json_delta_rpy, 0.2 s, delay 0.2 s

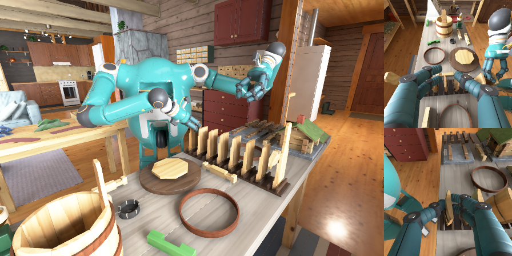R 305 162 121, -45 61 -65, 80 60 0, 4, tips 0 -10 144, 12 11 145, -12 11 146. L 457 317 278, 39 -67 -64, -87 -50 -1, 22, tips 0 20 145, 12 -19 147, -12 -19 147. Base. Camera 1045 46 364, -94 14 -31, 15 99 -1

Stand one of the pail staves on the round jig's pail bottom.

{"right": {"position": {"x": 3.7, "y": -5.2, "z": 19.0}, "rotation": {"roll": 0.0, "pitch": -0.1, "yaw": -4.2}, "grip": 0.00}}
